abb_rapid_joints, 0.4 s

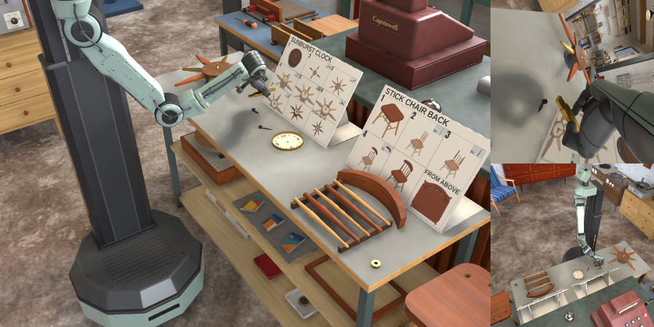R joints -73 27 92 43 -95 -99, 116 623 95, 3 52 -86, -100 8 1, 6, tips 23 38 129, 25 72 130, 8 54 76, -14 51 67. Torso joints 582. Base. Camera 1677 -316 1105, -71 38 -60, 50 86 -5
MoveAbsJ [-73.3,26.5,92.1,43.4,-94.6,-99.2], vmax, fine, tool0;
g_MoveTo 5.9;
Set_thumb [22.6,38.3,128.5];
Set_index [24.5,72.1,130.5];
Set_middle [8.4,54.4,75.8];
Set_ring [-14.3,51.4,67.0];
Set_torso [581.8];
Set_base [0.0,0.0,0.0];

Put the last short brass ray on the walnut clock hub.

MoveAbsJ [-86.7,19.1,104.1,27.7,-83.8,-76.0], vmax, fine, tool0;
g_MoveTo 0.0;
Set_thumb [23.6,46.8,125.0];
Set_index [25.6,63.6,125.9];
Set_middle [8.4,54.0,75.8];
Set_ring [-13.8,51.0,67.3];
